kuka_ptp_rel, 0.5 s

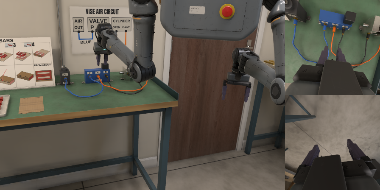R joints -30 9 -15 132 2 -101 15, 245 -186 80, 0 0 -100, 0 -100 0, 94. L joints 7 -4 47 114 -13 -93 -5, 407 531 160, 35 20 -92, 50 -86 0, 30. Torso joints 593. Base. Camera -1046 55 545, 92 15 -35, 17 -98 4

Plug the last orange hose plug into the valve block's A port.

END
